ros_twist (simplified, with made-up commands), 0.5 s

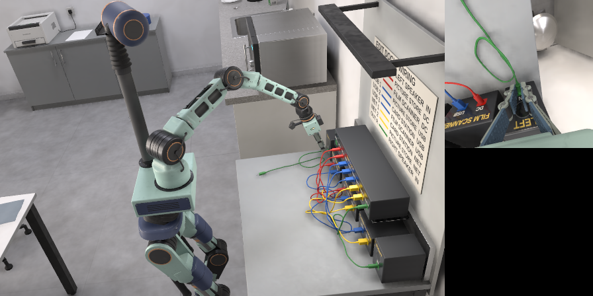R 662 326 51, 36 0 -93, 0 100 0, 11. Base. Camera 312 -1231 1160, -6 83 -55, 99 -2 -13

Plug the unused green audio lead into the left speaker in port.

twist: {linear: {x: -0.020, y: 0.000, z: 0.001}, angular: {x: 0.00, y: 0.00, z: 0.00}}
gripper: {position: 0.000}
cmd_vel: {linear: {x: 0.001, y: 0.000}, angular: {z: -0.001}}
